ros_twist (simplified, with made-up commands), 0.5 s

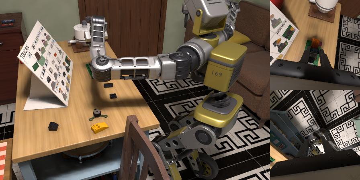R 270 -300 1026, 0 0 -100, -76 -65 0, 42. L 573 191 966, 50 -29 -82, -50 -87 0, 31. Base. Camera -323 980 1509, 50 -65 -57, -78 -62 2

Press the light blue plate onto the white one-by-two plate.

right_twist: {linear: {x: 0.000, y: 0.000, z: 0.000}, angular: {x: 0.00, y: 0.00, z: 0.00}}
right_gripper: {position: 0.042}
left_twist: {linear: {x: 0.000, y: -0.002, z: -0.019}, angular: {x: 0.00, y: 0.00, z: 0.00}}
left_gripper: {position: 0.019}
cmd_vel: {linear: {x: 0.000, y: 0.000}, angular: {z: 0.000}}
